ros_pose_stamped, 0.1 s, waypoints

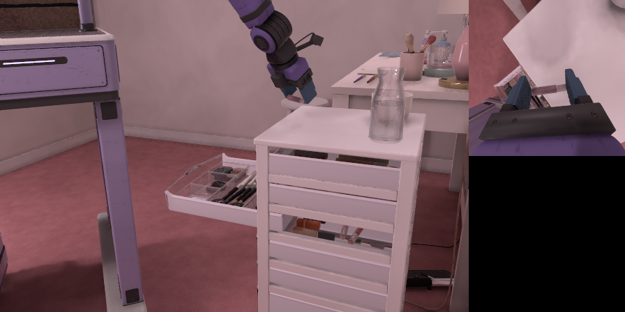R 408 725 301, -21 52 -83, 95 30 -6, 60. Camera 1372 210 504, -89 31 -32, 34 94 -3
pose: {position: {x: 0.4082, y: 0.7247, z: 0.3015}, orientation: {x: -0.572, y: -0.766, z: -0.150, w: 0.252}}
gripper: {position: 0.0603}

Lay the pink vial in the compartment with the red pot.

pose: {position: {x: 0.3702, y: 0.6754, z: 0.2992}, orientation: {x: -0.661, y: -0.730, z: -0.077, w: 0.156}}
gripper: {position: 0.0566}
